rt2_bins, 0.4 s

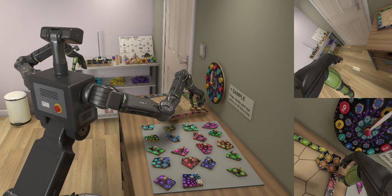R 599 -488 78, 0 0 -100, 63 -77 0, 25, tips 15 27 124, 24 66 125, 6 67 125, -10 40 66, -22 39 59. L 413 270 234, 0 0 -100, -100 0 0, 96, tips 15 12 123, 21 -106 124, 4 -106 125, -13 -107 122, -28 -104 102. Base. Camera -800 -935 748, 80 45 -40, 49 -87 0

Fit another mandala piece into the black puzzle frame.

0 51 103 129 129 129 179 189 128 128 128 128 128 128 128 128 128 128 128 128 128 128 128 128 127 128 128 128 128 0 128 128 128 128 128 128 128 128 128 128 128 128 128 128 128 128 128 128
